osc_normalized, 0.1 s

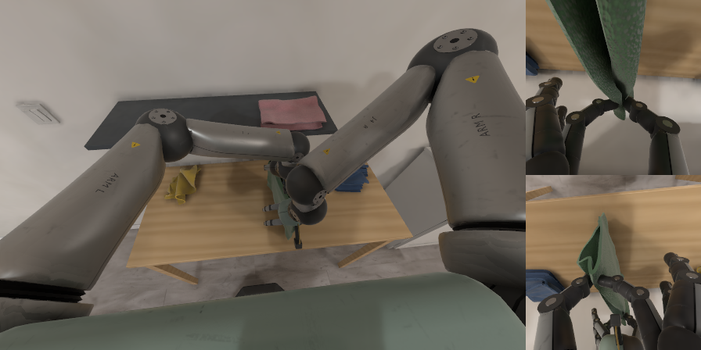R 380 -123 209, 36 1 -93, 0 100 1, 2, tips 0 -34 144, 23 77 145, 0 -15 137, -23 78 145. L 596 -121 209, 65 0 -76, 1 100 1, 4, tips 0 22 144, 23 -78 145, 0 1 140, -23 -78 145. Base. Head -6 52. Camera 130 -10 765, 61 -6 -79, -10 -99 0

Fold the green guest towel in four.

[0.000, 0.000, 0.000, 0.000, 0.000, 0.000, 0.99, 0.000, 0.000, 0.000, 0.000, 0.000, 0.000, 0.000, 0.000, 0.000, 0.000, 0.000, 0.000, 0.000, 0.000, 0.000, 0.000, 0.000, 0.000, 1.00, 0.000, 0.000, 0.000, 0.000, 0.000, 0.000, 0.000, 0.000, 0.000, 0.000, 0.000, 0.000, 0.000, 0.000, 0.000, 0.000, 0.000]
